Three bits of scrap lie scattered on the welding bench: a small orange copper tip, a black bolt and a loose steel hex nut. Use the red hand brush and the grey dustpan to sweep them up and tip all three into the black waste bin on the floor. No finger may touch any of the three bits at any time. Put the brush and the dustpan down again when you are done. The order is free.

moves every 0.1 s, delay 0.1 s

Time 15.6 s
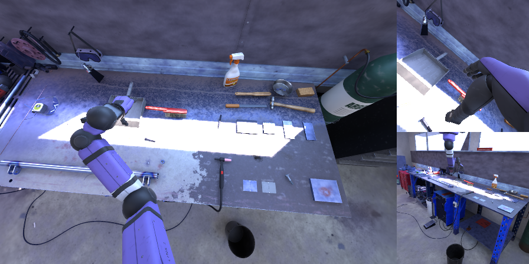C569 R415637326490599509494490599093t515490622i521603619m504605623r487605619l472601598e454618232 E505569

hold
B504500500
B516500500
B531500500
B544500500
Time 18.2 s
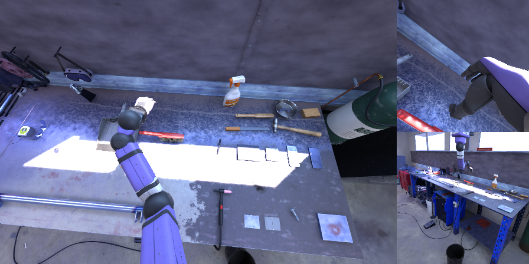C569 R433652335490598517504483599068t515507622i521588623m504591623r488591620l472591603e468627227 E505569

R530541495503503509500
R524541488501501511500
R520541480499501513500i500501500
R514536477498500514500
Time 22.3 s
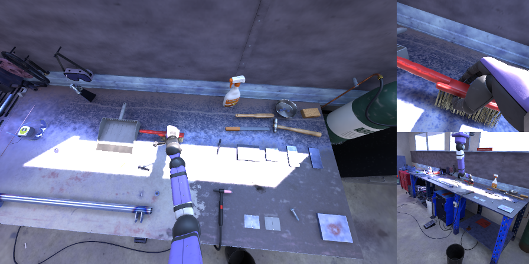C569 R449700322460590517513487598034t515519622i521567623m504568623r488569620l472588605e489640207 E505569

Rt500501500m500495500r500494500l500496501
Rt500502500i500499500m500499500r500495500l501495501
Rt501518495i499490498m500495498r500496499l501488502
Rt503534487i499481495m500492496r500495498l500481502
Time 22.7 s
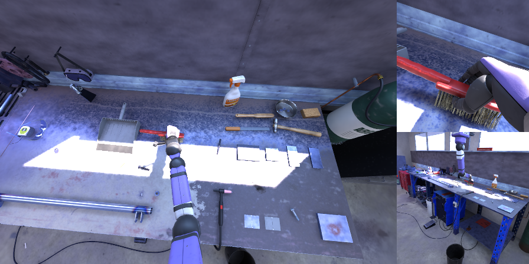C569 R449700322460590517513487598031t515520623i521568623m504565623r488563620l472582606e489640207 E505569

Rt505543479i499476492m500488494r500493498l500482501
Rt505538482
Rt505537482i500475492m501489496l501498500
Rt504536482m501492498r501498499l501500500
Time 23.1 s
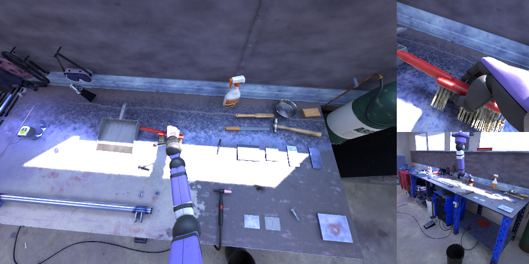C569 R449700322460590517513488598019t516528621i520564622m504559620r487557618l472564608e489640207 E505569

Rm501493498r501498499
Rt504538481i496477492l499498500
hold
hold
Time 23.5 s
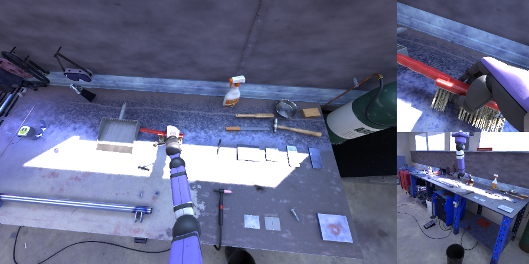C569 R449700322460590517513487598019t516527621i523564623m505559621r488556618l473566608e489640207 E505569

hold
R500499500
hold
Rt504537481m500494497r500499500l501497500
hold
R500499500501500500500
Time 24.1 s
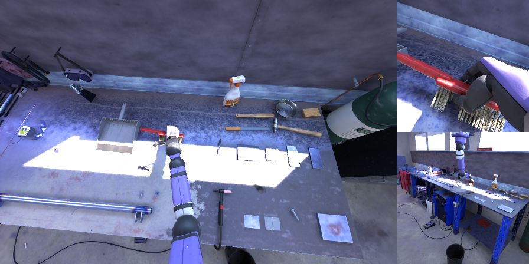C569 R449700322460590517513487598019t516527621i522564623m505559621r488556618l472566608e489640207 E505569

R500499498504500499500i498475491m500495498r500498499l501494500
R500500496507500499500
R500501494510500499500l501496500
R500501494512500500500l501498500
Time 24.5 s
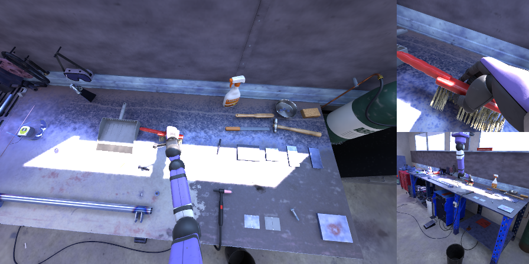C569 R449700321461590522513482598020t517527621i523564623m504558621r488555618l472564608e489641205 E505569

R500501493512500500500
R500501494512500499500
R500501495511500499500
R499502495510500500500
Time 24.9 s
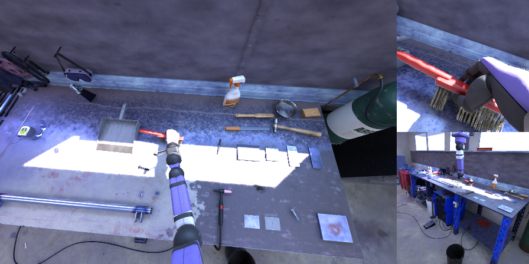C569 R449700319462585537513465593020t517527621i524564623m504558621r488555617l473565608e490642199 E505569

R500502496508500500500
R500501498505500500500t501537482m500496499l501497500
R500500499502500500500
hold
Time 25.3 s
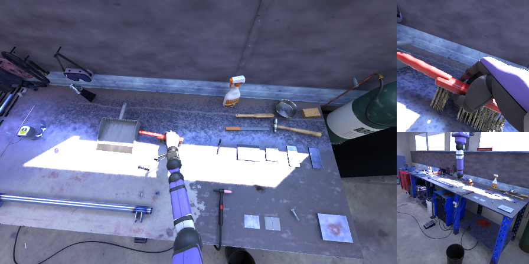C569 R449701318462580547512454588020t517527621i524564623m504558621r488555617l473565608e491643196 E505569

hold
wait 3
R501501500
hold
hold
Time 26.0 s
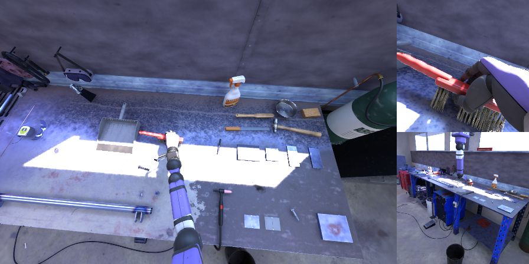C569 R449701318462580547512454588020t517526621i524564623m504558622r488555617l473565608e491643196 E505569

hold
Rt500520493i497487496m500499499r500499500l500499500
Rt499500500i499500500m500499500r500499500l500499500
Rt500499500i501502500m500502500r500502500l500502500
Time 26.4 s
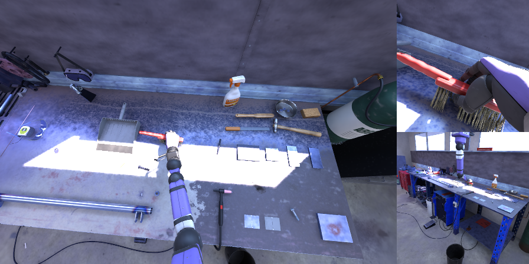C569 R449701318463580547512454588021t517526621i522564623m504558622r488555618l473566608e491643196 E505569

R500501500t500498500i502503500m500503500r500503500l500504500
Rt500498499i501503500m500504500r500505500l500504500
Rt499494500i500507500m500511501r500513501l501509499
Rt498486500i498517500m500519501r500518502l501515498
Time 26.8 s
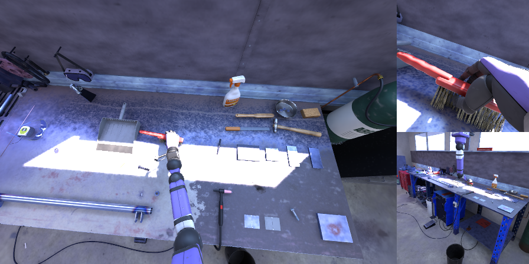C569 R449701318462580547512454588029t517522621i524569623m504562622r488559618l474569608e491643196 E505569

Rt498484500i498518500m500517501r500523501l499517497
Rt499492500i498510500m500514500
Rt499499500r499510500l499505499
hold
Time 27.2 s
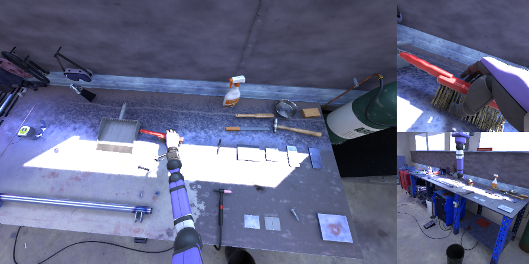C569 R449701318462580547512454588061t515508622i522586623m504583623r488583619l473587605e491643196 E505569

hold
Ri499500500l499499500
hold
hold
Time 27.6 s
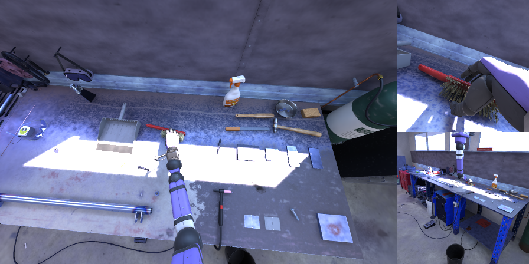C569 R449701318462580547512454588060t515510622i521585623m504585623r487586619l472587605e491643196 E505569

hold
hold
hold
hold
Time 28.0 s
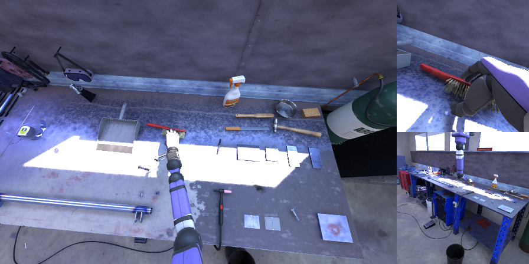C569 R449701318462580547512454588060t515510622i521585623m504585623r487586619l472586605e491643196 E505569

R500492500t500504500i500496500m500495500r500495500l500499501
R500484501l501496501
R498476503497500499500m500495500r500495500l501494502
R496472506494500498500t500502500i500497500m500496500r500495500l500499500
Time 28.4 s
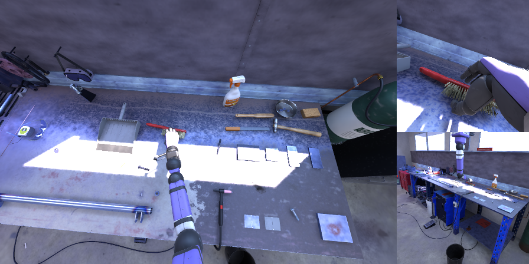C569 R449697318462580546512455588053t515513622i521582623m504581623r487581619l472584606e491643195 E505569

R493477511490500496500t500502500i500497500m500497500l500499500
R491487515486500495500t500502500l500497501
R490491517485501495500t500503500i500497500m500499500l500497501
R490492516484501494500t500503500i500499500m500498500
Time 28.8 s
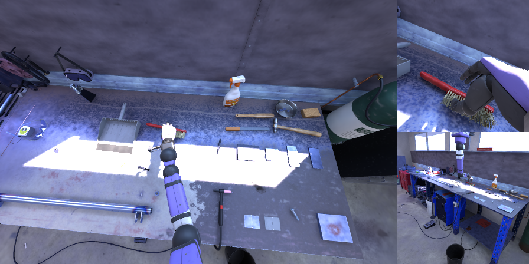C569 R446689323467589533511469595048t515516622i521579623m504578623r487577619l472581607e489642200 E505569

R490492515484500494500t501517497i500492499m500494499
R490491516484500495500t500504500i500497500m500499500
R491492516484501494500t500497500i500501500m500502500
R490492516484501494500
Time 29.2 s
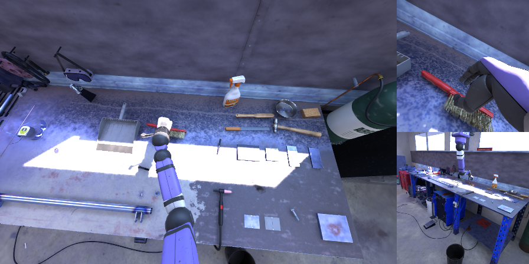C569 R442686328475596511510491599035t515525621i521574623m504574622r487577619l472580607e483637214 E505569

R489492516484500494500
R491493516485500494500
R491493515486500495500
R492494513487500495500
